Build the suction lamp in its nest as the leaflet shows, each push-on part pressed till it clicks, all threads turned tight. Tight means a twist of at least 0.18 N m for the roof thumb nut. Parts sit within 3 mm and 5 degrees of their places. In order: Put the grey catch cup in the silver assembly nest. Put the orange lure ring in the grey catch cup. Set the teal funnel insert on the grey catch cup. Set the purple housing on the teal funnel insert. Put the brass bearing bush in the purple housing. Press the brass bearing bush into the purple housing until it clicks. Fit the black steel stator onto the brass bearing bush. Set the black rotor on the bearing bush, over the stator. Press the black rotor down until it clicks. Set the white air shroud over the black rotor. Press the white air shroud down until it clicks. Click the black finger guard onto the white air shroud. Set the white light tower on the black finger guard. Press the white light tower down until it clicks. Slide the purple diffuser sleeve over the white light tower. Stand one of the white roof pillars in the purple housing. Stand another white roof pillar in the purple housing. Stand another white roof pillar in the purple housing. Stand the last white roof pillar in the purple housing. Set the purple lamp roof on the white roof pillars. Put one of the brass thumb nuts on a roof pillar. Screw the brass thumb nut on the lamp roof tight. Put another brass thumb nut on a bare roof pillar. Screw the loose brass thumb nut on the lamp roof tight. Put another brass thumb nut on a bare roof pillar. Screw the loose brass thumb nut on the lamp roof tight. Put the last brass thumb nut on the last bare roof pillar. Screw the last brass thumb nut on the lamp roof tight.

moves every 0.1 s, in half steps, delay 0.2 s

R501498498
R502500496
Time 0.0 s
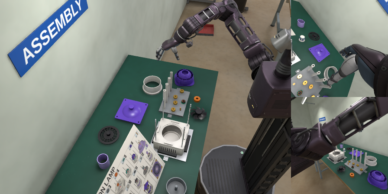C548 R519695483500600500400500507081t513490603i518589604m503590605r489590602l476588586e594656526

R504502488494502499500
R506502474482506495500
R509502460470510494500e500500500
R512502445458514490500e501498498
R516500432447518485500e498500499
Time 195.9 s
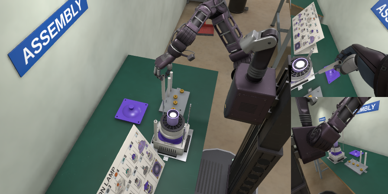C548 R510684440500600500404500470008t513528604i520549605m505549605r492536547l482535543e571639502

R501512498t500511496
R501530498
R503552499e494508504
R504568497e490510502
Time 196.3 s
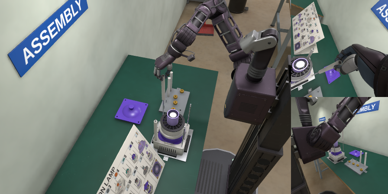C548 R510685440500600500404500470008t513528604i520548605m505548605r492536547l482535543e571639503

R504576497e484514501
R504578497e479518501
R504580497e473522500
R504580497e471524499
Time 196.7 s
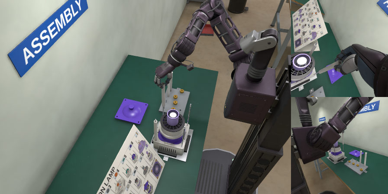C548 R511699440500600500404500470007t512528603i520548605m505549605r492536547l482535543e568641503

R503578499e470528498
R503570499e471530499
R503552499
R502534496t501508498i499496499m500495498
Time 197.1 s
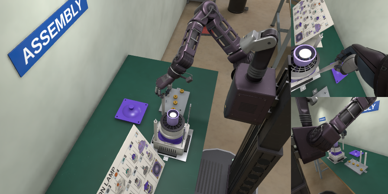C548 R511716440500600500404500470007t512528603i520548605m505549605r492536547l482535543e562647503

R502522496t500503499i500499499m500498499
R501516498t500499500i500501500m500501500
R501508498t500497500i500503500m500503500
Rt500495500i500505500m500505500
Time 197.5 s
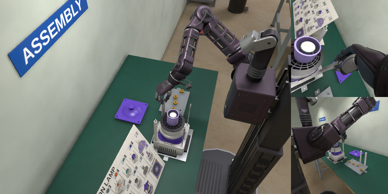C548 R511725440500600500404500470008t512528604i521548605m505549605r492536547l482535543e558651503

Rt500489500i501513500m500513500r500500501l500500502
Rt501492501i500510501m500511500r500498505l500499503
Rm501507500r500499504l500498505
Ri499502500m501501500l500499503
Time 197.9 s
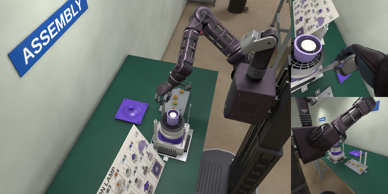C548 R511726440500600500404500470020t512522604i521555605m505555605r492536547l482535543e558652503

Rr500500502l500500503
R499498497
R499484497r500500502
R500470500t500501500i500499500m500499500r500500502l501500501
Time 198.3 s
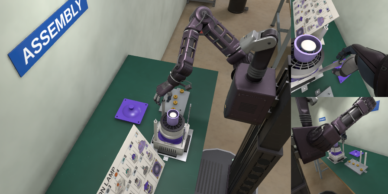C548 R511726440500600500404500470032t513517605i520561605m505562605r492535552l482533548e558652503

R501458512
R496454529
R491480558r500500501l500500501e537498541
R487510583e538518557
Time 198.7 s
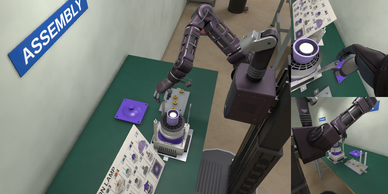C548 R511721441500600500404500471031t513517605i520561605m506561605r492534554l482533549e561649504

R490526596r500499501e541532565
R498530597e544536563
R509530592e551548568
R522530590e559558570
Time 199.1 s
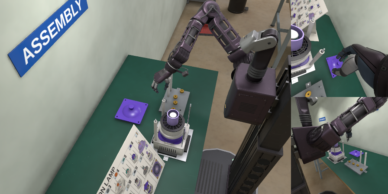C548 R509720458500600500404500470030t513518605i520561605m506560605r492534555l482533550e569652515

R532530588e569564568
R539530587e577564561
R544528581e580562550
R545526574e582562542
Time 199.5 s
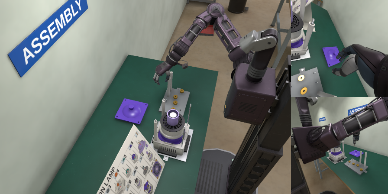C548 R513727478500600500404500470030t513518605i520561605m506560605r492533556l482533550e582664530

R536520554
R521512533
R509506513
hold
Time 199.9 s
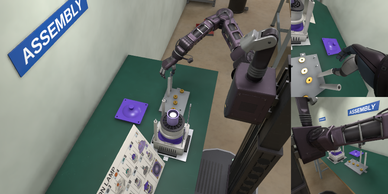C548 R522733494500600500404499470030t513518605i520561605m506560605r492533556l482533550e599676538

hold
hold
hold
R501510498
R503520499
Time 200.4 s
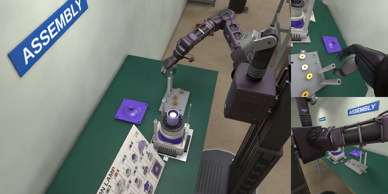C548 R523734496500600500404500470030t513518605i520561605m506560605r492533556l482533550e601677539

R503528499
R501532498
R499528497
R499522497e498522504
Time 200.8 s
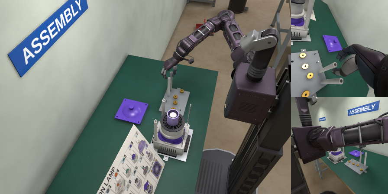C548 R524737496500600500404500470030t513518605i520561605m506560605r492533556l482533550e601679539

R502512496
hold
R501500498
Rt500507500i500495500m500494500
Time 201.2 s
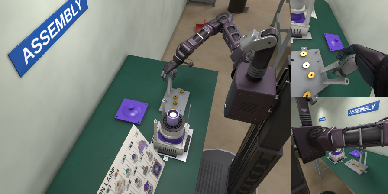C548 R524742496500600500404500470030t513518605i520561605m506560605r492533556l482533550e600683540

Rt500513500i500489500m500488500
Ri500489500m500489500
Rt500504499i499498500m500498499
Rt501508497i499498499m499497498r500501498l500500498
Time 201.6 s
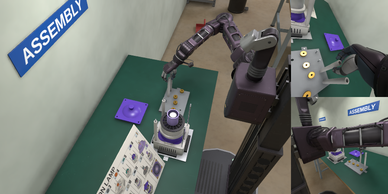C548 R524742496500600500404500470019t513523605i520556605m506555605r492533556l482533550e600683540

Rt501513495i499496498m499494497r500500497
Ri499494498l501500498
Rr500500498l501500498
Rt500510497r500500498
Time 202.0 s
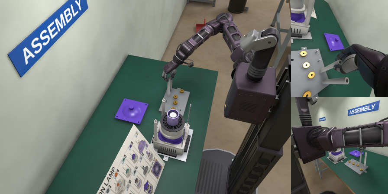C548 R524742496500600500404500470009t513530604i520551605m505552605r492534554l482533549e600683540

R499494497r500500498l500500498
R499486497r500500498l500500498
R501466498
R502450496r500500498l500500498
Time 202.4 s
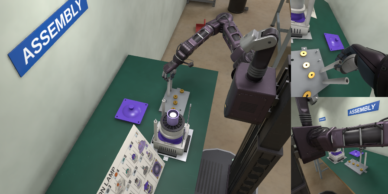C548 R524742496500600500404500470008t513530604i520551605m505551605r492534551l483533547e600683540

R500450496
R499462497
R499478497m500494497r499501499l500501499
hold
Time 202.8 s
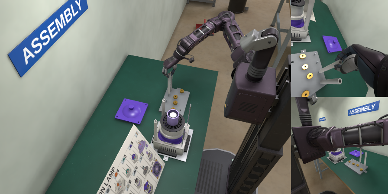C548 R524733496500600500404500471008t513530604i520551605m505551605r492533549l482533544e601680540

R501500498
hold
Rm500494498r500501499l500501499
hold
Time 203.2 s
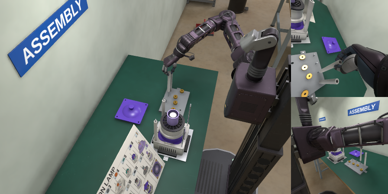C548 R524731496500600500404500470008t513530604i520551605m505551604r491534548l482534544e602679539

R499490497
R499474497
R501450489500498500500
R502426474500494500500e498464490
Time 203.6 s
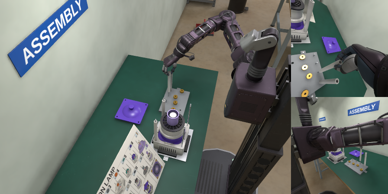C548 R524730496500600500404500470008t513530604i520551605m505551605r491535547l482535543e602679539

R504416453500490500500
R507420432500486500500
R508432419500482500500
R508444410500480500500
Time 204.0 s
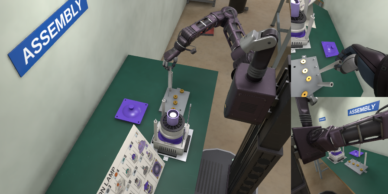C548 R524716491500600500406500467008t513530604i520551605m505551605r491535547l482535543e601672537

R507452403500478500500e455448468
R509456399500476500500e454448463
R509458397498476499500e452452458
R509460399498478499500e453456456
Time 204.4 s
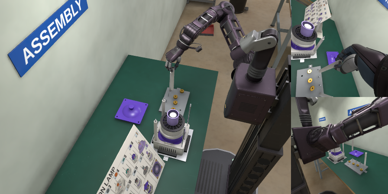C548 R526703473500600501412500453008t513530604i520551605m505551605r491535547l482535543e592662532

R508458401500478500500e452456449
R508458401500478500500e454460445
R509460399498478499500e453464443
R509460399498476499500e455466439
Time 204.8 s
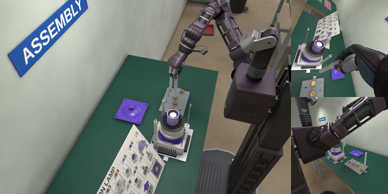C548 R527694451500600501421500439008t513530604i520551605m505551605r491535547l482535543e581651522

R509460399500476500500t500510496i499495498r500501499
R509460402500478500500
R509458399497478501500
R509460399497478501500e465480424
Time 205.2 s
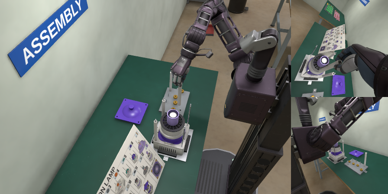C548 R529686430500600501433501426008t512530604i520551605m505551605r491535547l482535543e571643508

R509468402500478500500e468482421
R508478408500480500500e468490426
R506492427500484500500e473498444
R503510454497490501500e481504466
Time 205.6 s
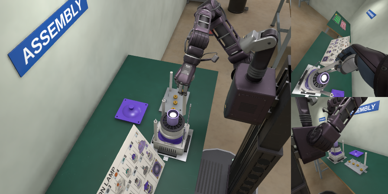C548 R531677408500600501446501416008t512530603i519550604m505551605r492536547l482535543e563639491

R502520479497494501500e490506488
R503518495
R501514498
R500512500
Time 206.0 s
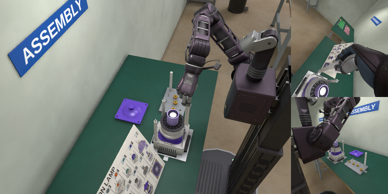C548 R531678397500600500453500412008t512530603i519550604m505551605r492536547l482535543e559639483

R501508498
R501506498
Rt501509497
hold
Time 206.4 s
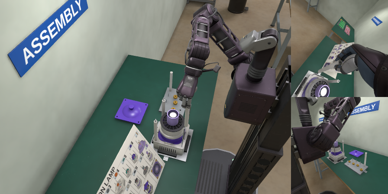C548 R531681397500600500454500411008t512530603i519550604m505551605r492536547l482535543e558639483

hold
hold
R500500500
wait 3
R497502501
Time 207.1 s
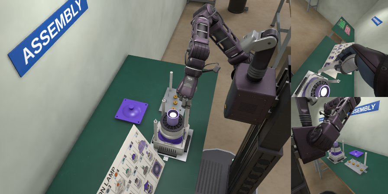C548 R531681397500600500454500411008t512530603i519550604m505551605r492536547l482535543e558640483

R493504501
R494506499
R496508498
R499508497
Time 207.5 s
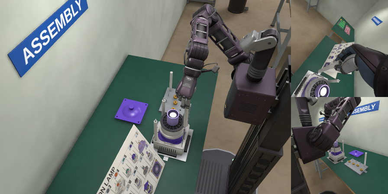C548 R530682398500600500454500411008t512530603i519550604m505551605r492536547l482535543e558640484

R501510498t502509498m500493497
R501510498
R501508498
R501504498
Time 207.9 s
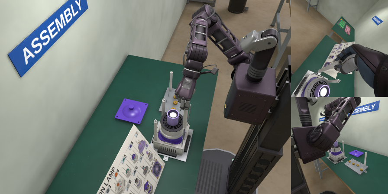C548 R530684398500600500454500411008t512529604i519550604m505550605r492536547l482535543e557641483

hold
hold
R503512499
R503530499
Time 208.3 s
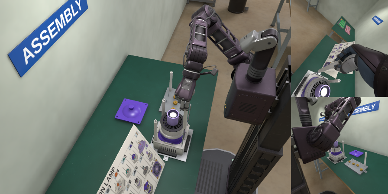C548 R530685398500600500454500411008t512529604i519550604m505550605r492536547l482535543e557641484

R503552499
R503568499e493506496
R503576499e493504492
R504580500
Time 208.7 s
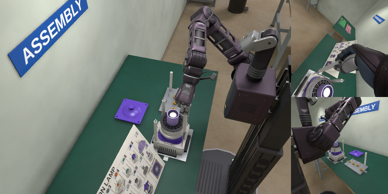C548 R530693398500600500454500411008t512529604i519550604m505550605r492536547l482535543e556642484

R503582499
R501578498t501511497m500495498
R503576499
R505570498e489506472
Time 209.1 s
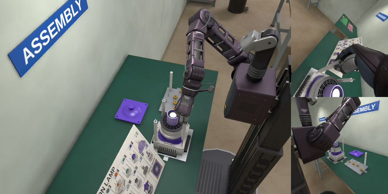C548 R531710398500600500454500411008t513529604i519550604m505549604r492536547l482535543e553644482

R503554499e492506476
R501534498t500508497i499496499m500496498e491508487
R503522499t500503499i500499499m500499499e487516498
R503516499t500499500i500501500m500501500e485520504
